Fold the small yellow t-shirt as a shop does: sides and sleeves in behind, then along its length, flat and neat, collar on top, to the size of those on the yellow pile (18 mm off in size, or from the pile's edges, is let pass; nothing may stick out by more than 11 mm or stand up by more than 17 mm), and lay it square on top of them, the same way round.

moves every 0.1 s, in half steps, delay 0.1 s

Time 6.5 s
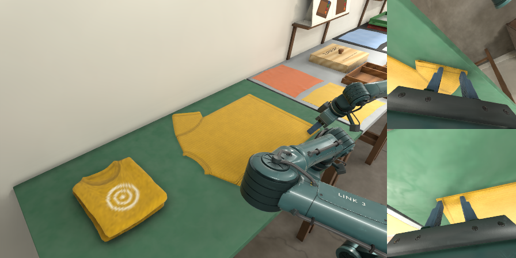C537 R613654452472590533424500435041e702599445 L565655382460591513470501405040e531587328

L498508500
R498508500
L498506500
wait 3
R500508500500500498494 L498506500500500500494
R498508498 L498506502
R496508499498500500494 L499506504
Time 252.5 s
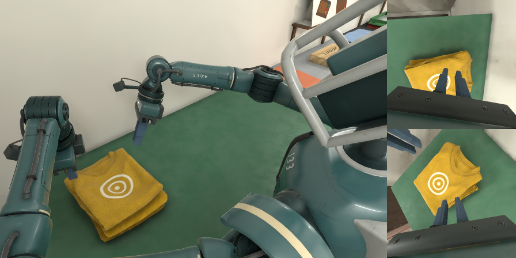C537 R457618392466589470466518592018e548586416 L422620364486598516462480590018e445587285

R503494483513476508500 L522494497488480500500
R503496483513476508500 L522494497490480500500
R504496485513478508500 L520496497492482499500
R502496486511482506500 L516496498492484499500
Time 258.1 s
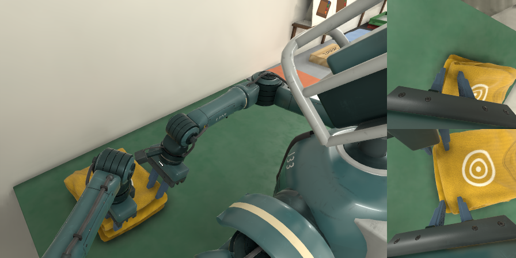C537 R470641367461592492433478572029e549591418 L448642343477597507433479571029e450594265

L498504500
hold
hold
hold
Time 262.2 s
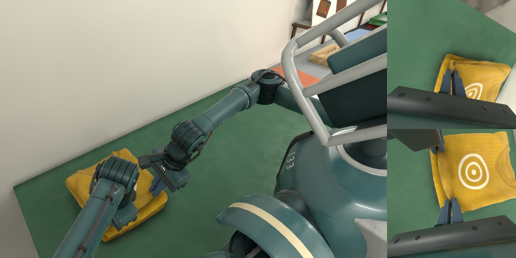C537 R470640366454589501438467572006e549588417 L447642343470594516438468571006e452594260

R507500493505502505500 L503500495505504505500
R505500493505502503500 L501502496505502503500
R503502495504502501500 L502502498505500503500
hold
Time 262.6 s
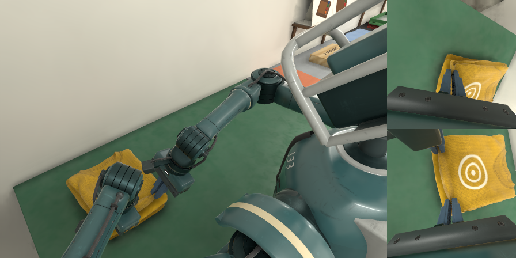C537 R471640365452588505440463571006e548587416 L447642342468592520440463571006e454594257

R502500500
hold
hold
hold
R500500500500500502521 L500498500500500500520
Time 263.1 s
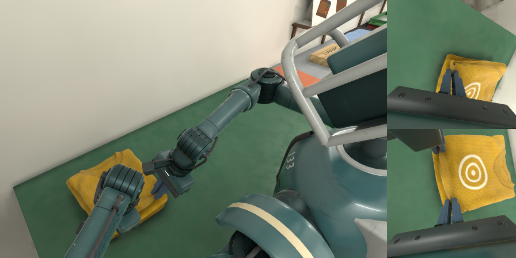C537 R471640364452588505440463571006e548587416 L448642342467592521440463571006e454594257

hold
R500498500 L500498500
R500496500 L500498500
R502496500498500500500 L502496498
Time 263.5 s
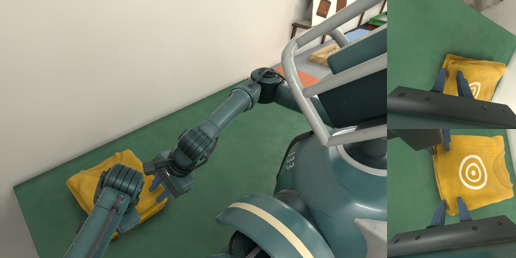C537 R471640364451587505441462571027e548587417 L448642342467592521440463571026e454594257

R502494498 L504494497498502500500
R503494495498500498500 L504492497496502499500
R503492493495500497500 L505492495495500497500
R505490493495500495500 L505492493495500495500
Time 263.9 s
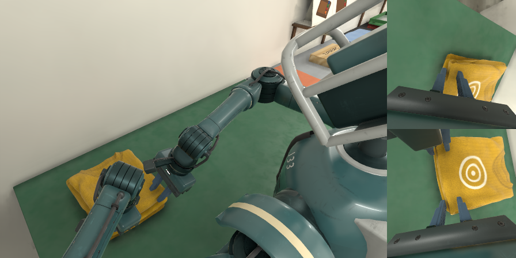C537 R472639364452588503440465572027e548587417 L448640342468593519440465572026e454593257

R507488493495500495500 L507490491495500495500
R507486493493500495500 L505486493493500495500
R505484495491500493500 L505484495491500493500
R502484498491500493500 L504482497491500493500
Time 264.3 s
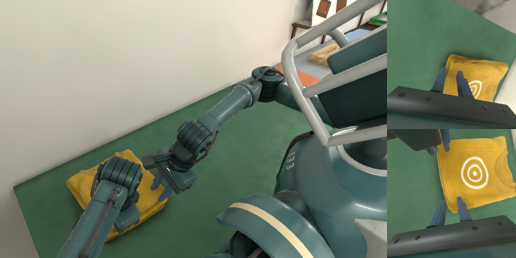C537 R473636362456590499439471574027e549586417 L450638340472595514439471574026e453593258

R502484498493500493500 L502484498493500493500
R500484498493500493500 L500484498493500495500
R500484498493500495500 L500484500493500495500
R500486500495500497500 L500486502495500495500
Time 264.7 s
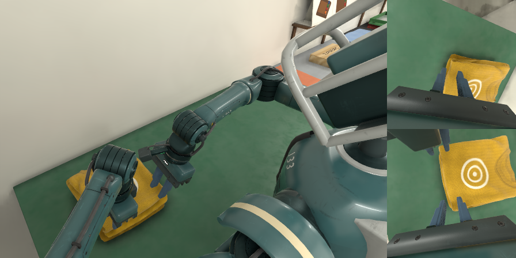C537 R473632362460591494437478575027e549586417 L450634340476597509438478575026e452592261

R500490502497500496500 L500490500495500497500
R500494502497500496500 L500494500
R500496500 L500496500498500498500
hold
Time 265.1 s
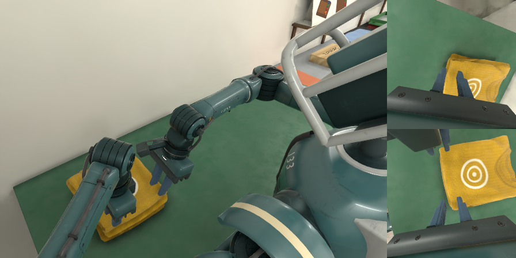C537 R473631362462592492437481575027e549586417 L450633340478597507437481576026e451592263

L500498500
hold
hold
R498498500500500500540 L498498500500500500540
R498494502498500500540 L496494503500500500540
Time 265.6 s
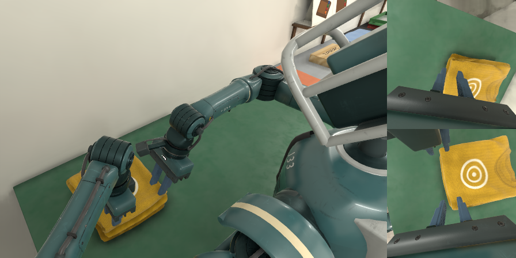C537 R473630362462592492437481575028e549586417 L450632340478597507437481576026e451592263

R497488505498500500540 L497488505500500500540
R495484509498500498540 L495484507498500498540
R494480511496500499540 L491480509496500499540
R494476513496500499540 L490476512496500499540
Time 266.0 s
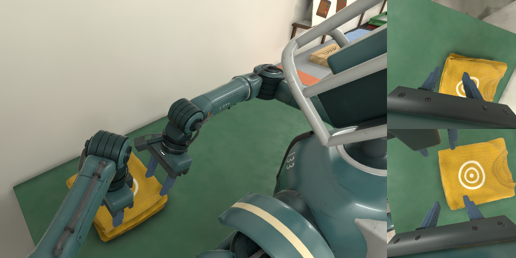C537 R472627363462592490437483576064e549585418 L448629341479598505437483576062e450591266

R492472515496500501540 L488472514496498499540
R488470516496500501537 L486470516496498499539
R485472521494500499500 L483472519496500499500
R485472523494500499500 L479472521496500499500
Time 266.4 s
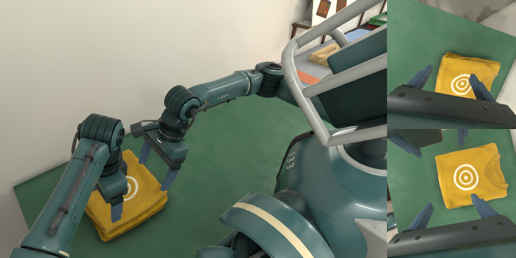C537 R470621367463592486437486576100e550583418 L445623345480598502436486576098e448589272

R484476527494500499500 L477474524495500497500
R482478529494498499500 L476478526495500497500e493482533
R480482529494498499500 L476482528496500499500e493486535
R480484527494500501500 L476484526496500499500e495488531
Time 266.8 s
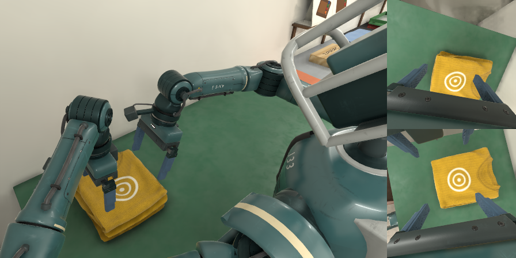C537 R466616373464591482436490576110e550583418 L440618350482598498436490576110e446586279

R482486525 L477486524e496486529
R483490523496500501500 L479488521498500498500e499478522
R487492518496500499500 L483492519
R488494516 L486494516498500500500
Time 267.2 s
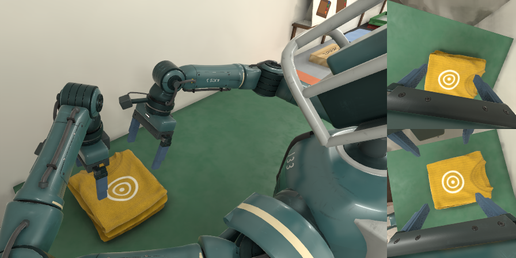C537 R463614378464591478436492576110e550583418 L436615355484599496436492576110e445583285

R492494511498500500500 L489496510
R495496507 L493496505
L496498503500500500500e501492504
Le502490498
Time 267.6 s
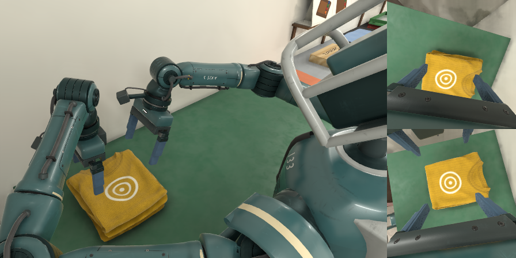C537 R462613380464590477436493576110e549583417 L434615356484599495436493576110e445582287

hold
hold
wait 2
L498500500502502500500
L496500501504504499500
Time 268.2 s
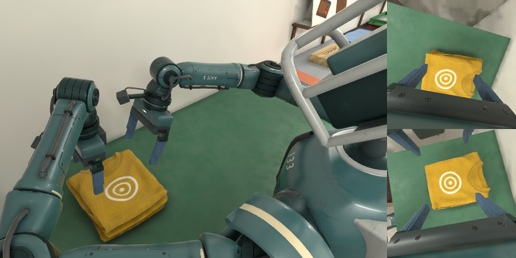C537 R462613380463590478436493576110e549583417 L434615356484599496436493576110e445581286

L494502501506506499500
L494502501506506499500
R500500502 L492502501506506501500
L490502502508508501500
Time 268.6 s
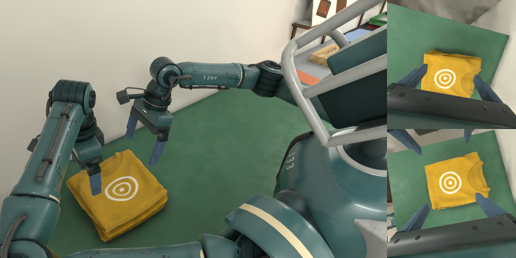C537 R462613380463590478436493576110e549583417 L433615357484599500439490579110e446582284

L490502502510510498500
L490502502512512498500
L488500502512512500500
L486500502512512500500
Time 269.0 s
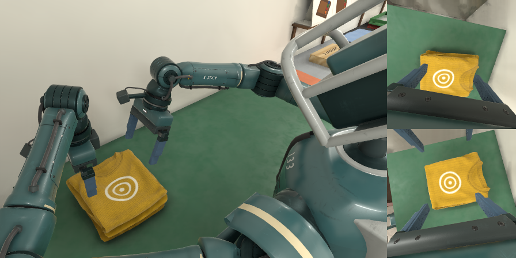C537 R462613380463590478436493576110e550583418 L431615357485598509445484582110e446584280

L486502504514514500500
L484504502514514500500
L484504502516516500500
L484502502518516497500
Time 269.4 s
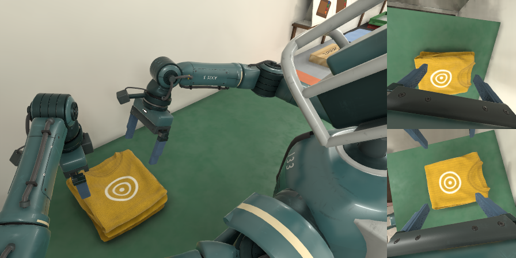C537 R462613380463590478436493576110e550583418 L428616358486597520454476585110e447586275

L484502502518518497500
L482502503518518499500
L483502505518518499500
L483502505520518499500
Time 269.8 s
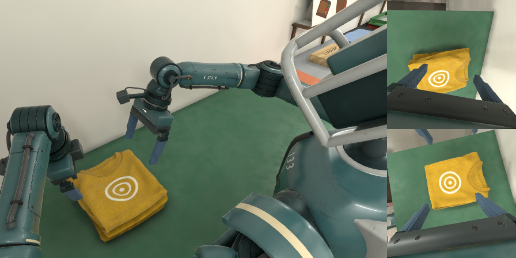C537 R462613380463590478436493576110e550583418 L424616358492593536466464587110e448588270

L484502502522520499500
L484504502522522499500
L482502503520522499500
L484502504522522499500
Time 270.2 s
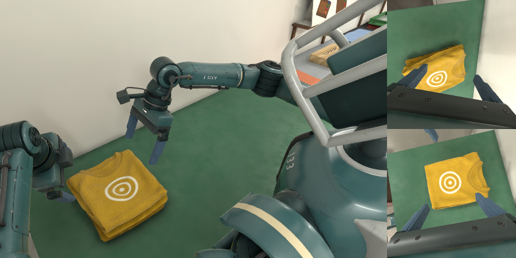C537 R462613380463590478436493576110e550583418 L421617359499587549478452585110e450591266

L484502504522520499500
L484504504522522499500
L486504504522522499500
L488504502522522499500
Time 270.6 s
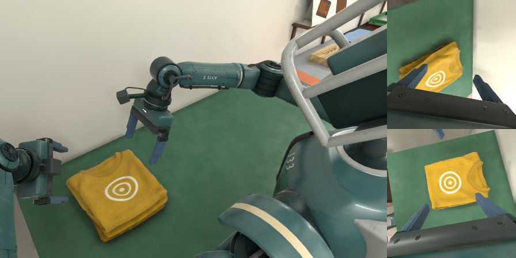C537 R462613380463590478436493576110e550583418 L417618360509578562490439579110e451593264

L490502504524522498500
L490504504524522498500
L490504504522522501500
L493504505522522501500
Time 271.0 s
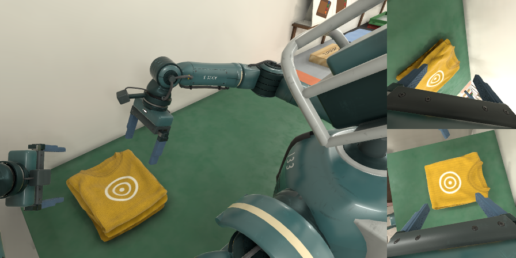C537 R462613380463590478436493576110e550583418 L415618361521566572501426568110e450595264

L495504505522522499500
L495504505522522499500
L496506503520522499500
L499506504520522499500
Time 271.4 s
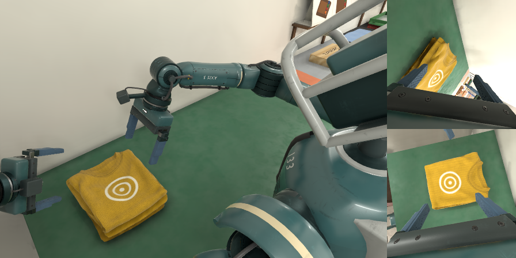C537 R462613380463590478436493576110e550583418 L414619362533554577511416554110e449597268

L499504504520520499500
L501506504520520499500
L503506504520520499500e495530531
L503506506518518499500e496546537
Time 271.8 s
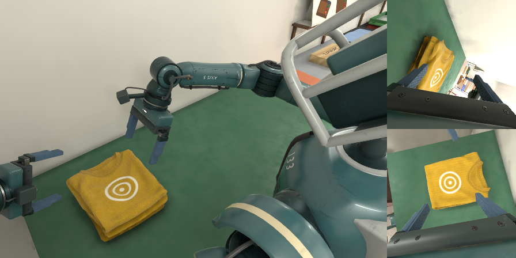C537 R462613380463590478436493576110e550583418 L414620362546542578518409539110e447602274

L503508504514514498500e500552536
L503510504510510498500e501546532
L502510502e503530518
L503510504e502518510
